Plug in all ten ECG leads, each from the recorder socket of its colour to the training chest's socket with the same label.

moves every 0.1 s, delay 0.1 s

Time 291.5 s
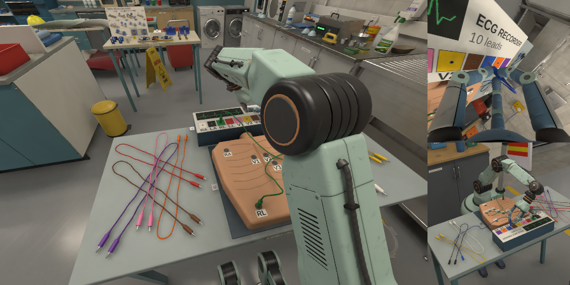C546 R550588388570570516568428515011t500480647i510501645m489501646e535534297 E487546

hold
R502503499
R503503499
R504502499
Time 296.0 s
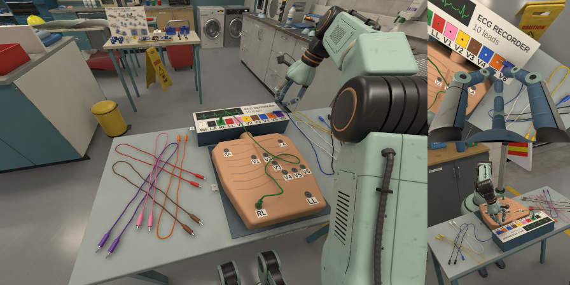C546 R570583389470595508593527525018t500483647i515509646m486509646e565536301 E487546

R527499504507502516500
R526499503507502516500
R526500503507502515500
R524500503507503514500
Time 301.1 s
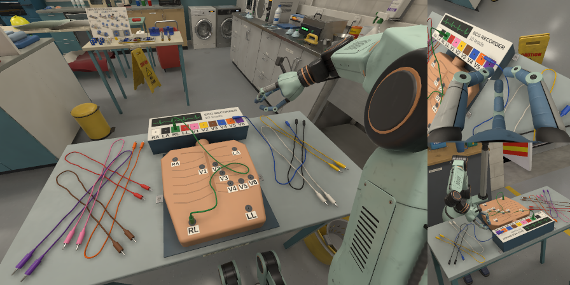C546 R546582383436571528576558529019t500482647i515509646m485509646e560522285 E487546

hold
hold
hold
R499495501499499500500
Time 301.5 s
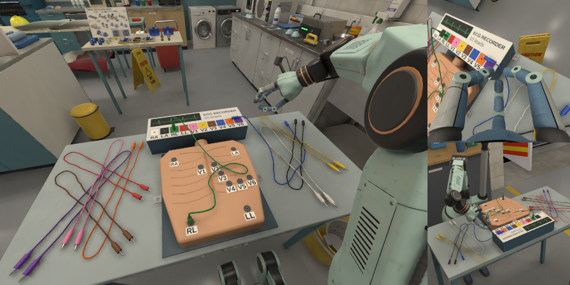C546 R546581383436572528576558529019t500482647i515509646m485509646e560522284 E487546

R499491502498498501500
R498491503495496501500
R497495505492494502500
R496500507489492502500
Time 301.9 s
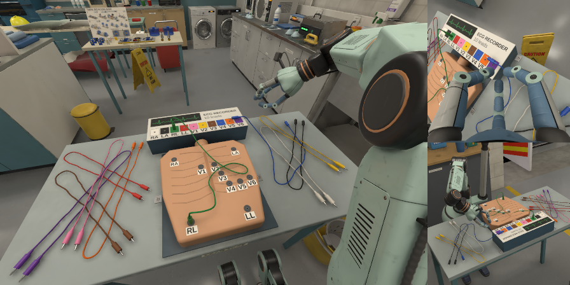C546 R545578384434572521575560529019t500482647i515509646m485509646e561524287 E487546

R496503507488491502500
R496504506490492502500
R496504505491492502500
R496504504493494501500
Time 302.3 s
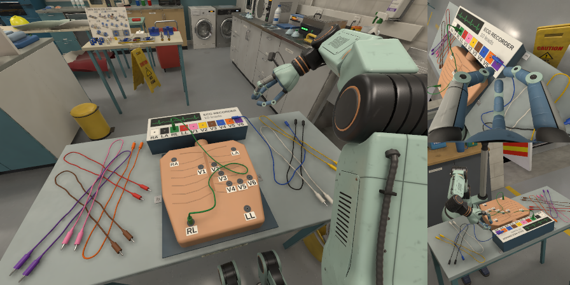C546 R543579386431572501570566527019t500482647i515509646m485509646e565534300 E487546

R497505504495496501500
R498504503
R498504502
R498502501500500500500
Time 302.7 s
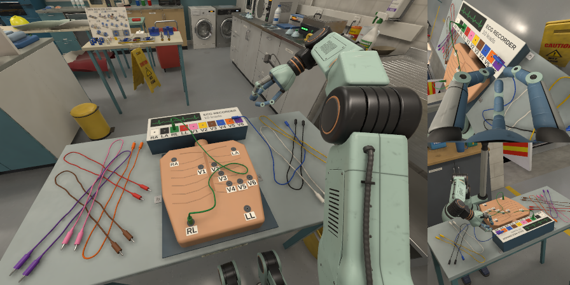C546 R542581387431572493568568527019t500482647i515509646m485509646e566542307 E487546

hold
hold
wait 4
R501500500
hold
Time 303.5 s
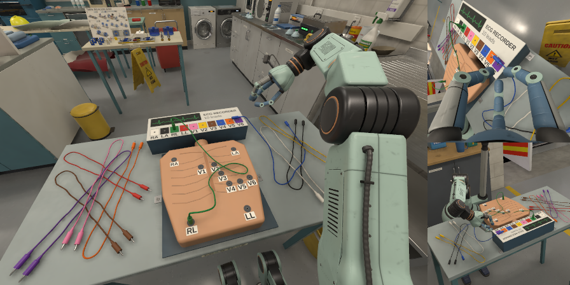C546 R542581387431572493568568527019t500482647i515509646m485509646e566543307 E487546

hold
hold
R492501498498500500500
R484503496497500500500
R476507494496500499500
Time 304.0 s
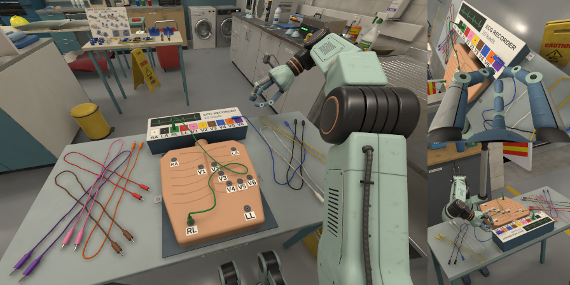C546 R541581387431572492568569526019t500482647i515509646m485509646e565543307 E487546

R474512493495501499500
R476518494494501500500
R481523496494500500500
R487525497495500499500
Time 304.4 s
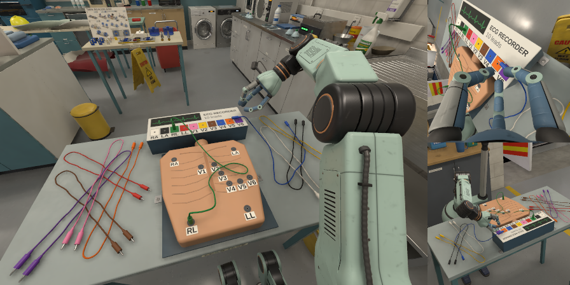C546 R531586384431571488568570521019t500482647i515509646m485509646e561541306 E487546

R492523498496500499500
R496517499
R497512500
R499506499
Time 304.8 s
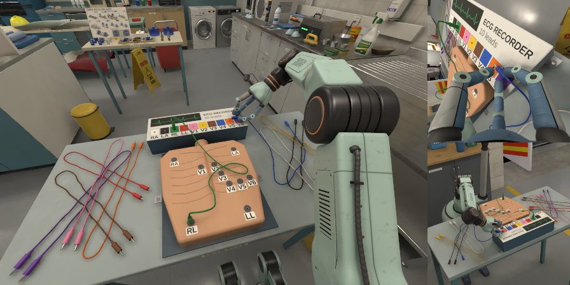C546 R527596383432571483569570516019t500482647i515509646m485509646e559543308 E487546

Ri501501501m499501501
R499503500m498502502
Ri501503502m497503502
Ri494499500m506498500
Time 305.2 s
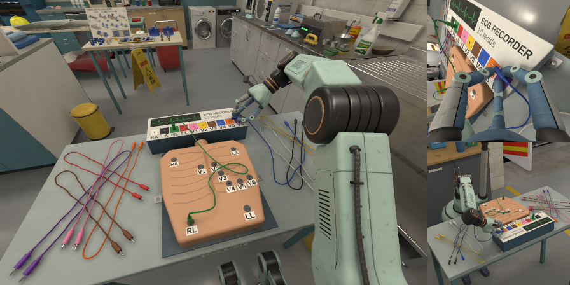C546 R526597383432571484569570517017t500482647i515506645m486506645e559542308 E487546

Ri490498497m510498497
Ri490500497
Ri493502498m506501498
Rm505502499
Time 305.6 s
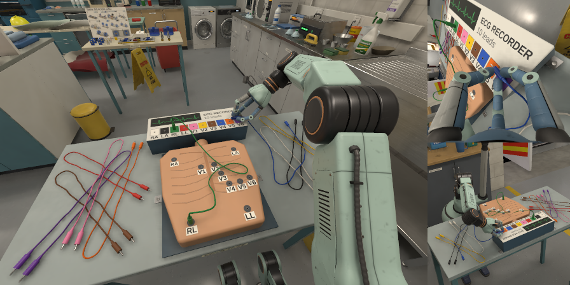C546 R526597383432571484569570517012t500482647i512505646m489505645e559543308 E487546

Ri494503499
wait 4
R500496500
R500492500
R500493500i494500498m506500498
Rm506499497
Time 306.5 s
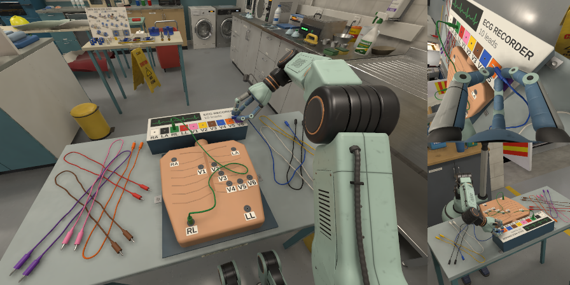C546 R526595383432571483569570516014t500482647i512507646m488507646e559542308 E487546

hold
hold
Ri484490491m516491491
Ri483490490m517490491
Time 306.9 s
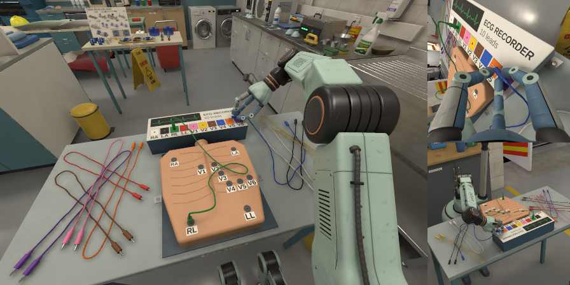C546 R526595383432571483569570516013t500482647i512507646m489506646e559542308 E487546

Ri483492491m516492491
Ri484498493m515498493
Ri485500493m515500494
hold
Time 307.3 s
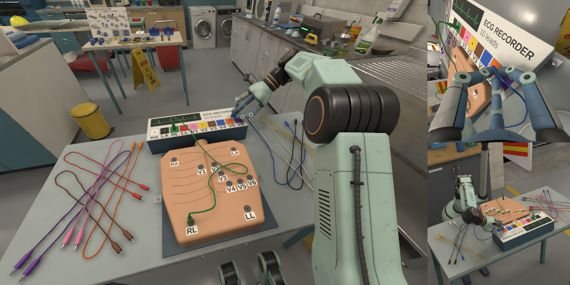C546 R526595383432571483569570517010t500482647i511500645m489500645e559542308 E487546

hold
hold
hold
R499493500
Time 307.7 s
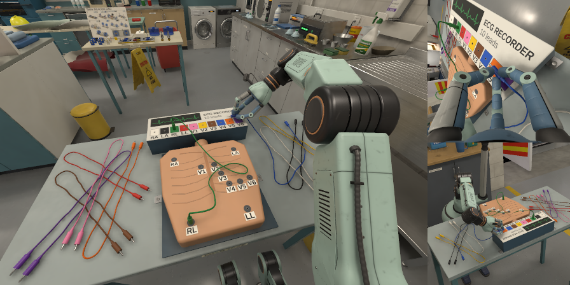C546 R526595383432571483569570517010t500482647i511501645m489501646e559542308 E487546

R499487499500500499500
R498487499501499495500
R496489499502498490500
R493489499504496486500
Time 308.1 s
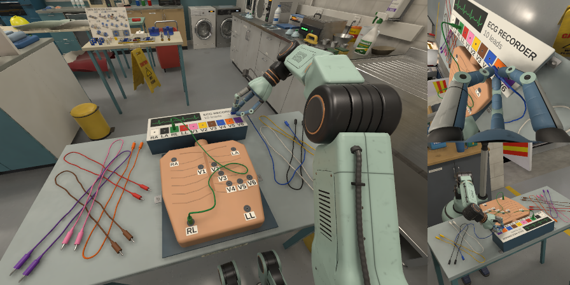C546 R526591383436575484573566518010t500482647i511501645m489501646e558541307 E487546

R492489498505495484500
R491489497505496483500
R489490497505496483500
R488492497505495483500
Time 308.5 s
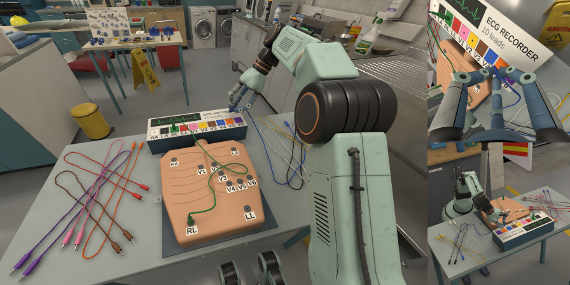C546 R523586382456589486585546527010t500482647i511501645m489501646e552539305 E487546

R487493497506495483500
R487494496506496483500
R486494496507496483500
R486495496507495483500
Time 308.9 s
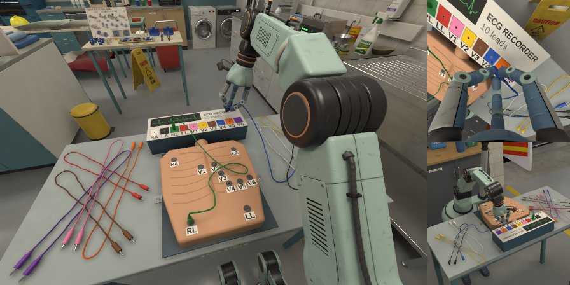C546 R518584381481598492591521536010t500482647i511501645m489501646e544536302 E487546

R486496496507495483500
R486497496507496484500
R486497495507496484500
R486498495508495483500
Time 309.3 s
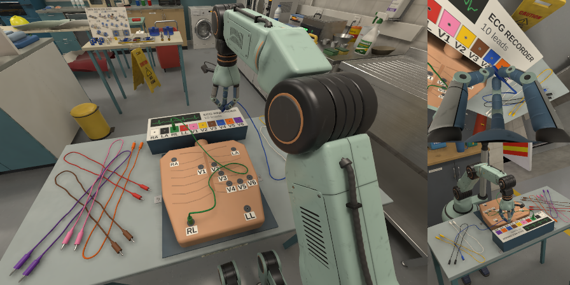C546 R513582379506600502590493542010t500482647i511501645m489501646e537534297 E487546

R486499496508495484500
R485499496508496484500
R486499495509496484500
R486499495509495484500
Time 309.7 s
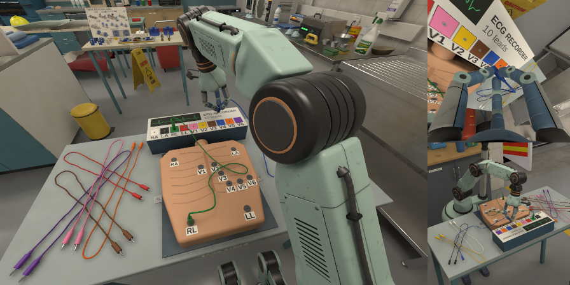C546 R507581378529594516582467546010t500482647i511501645m489501646e530532293 E487546

R486499495509495484500
R486500496509496485500
R486500496509496485500
R488500496509496487500
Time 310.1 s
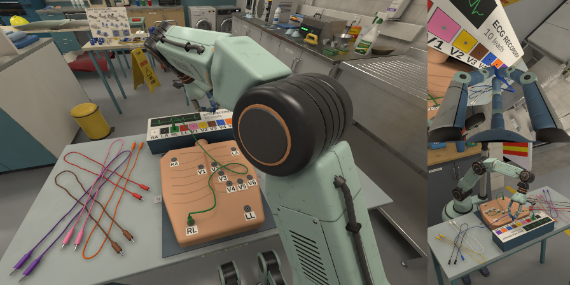C546 R502580376548582531569443545010t500482647i511501645m489501646e524531288 E487546

R489500496508496489500
R490500497505497492500
R491501497503499495500
R493500498502500497500
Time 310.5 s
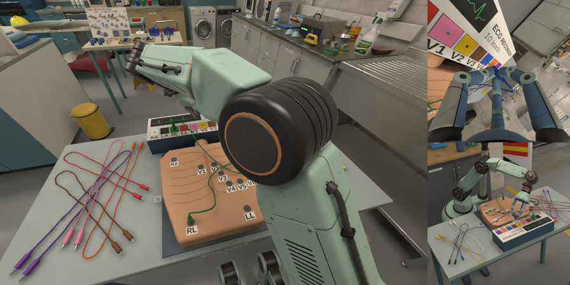C546 R497580375558570541557429541010t500482647i511501645m489501646e520531286 E487546

R495500498
hold
R499500500
hold
hold
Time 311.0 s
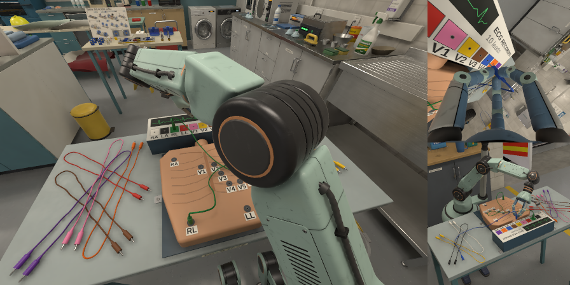C546 R495580375559569542556427540010t500482647i511501645m489501646e518532286 E487546

hold
R504506501
R507512502499500499500
R512515503499500498500
R515516503499499498500
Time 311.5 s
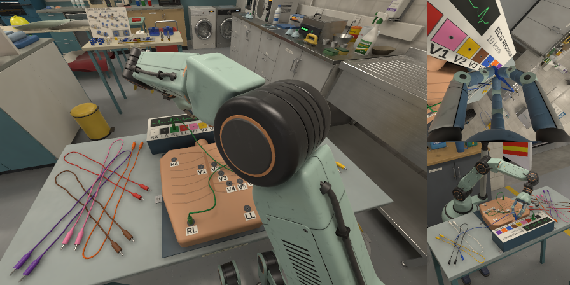C546 R497582375560569541555427541010t500482647i511501645m489501646e518532286 E487546

R516512502
R515508501
R511503501
R507500501
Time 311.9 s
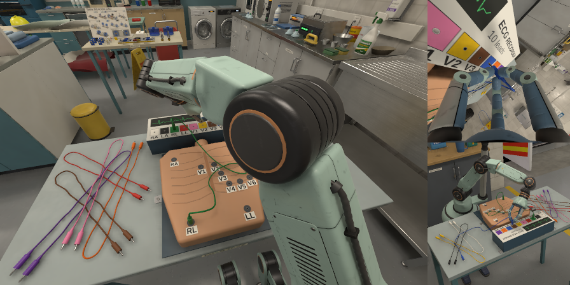C546 R503588376561568541554427542010t500482647i511501645m489501646e521530286 E487546

R504500500
hold
hold
hold
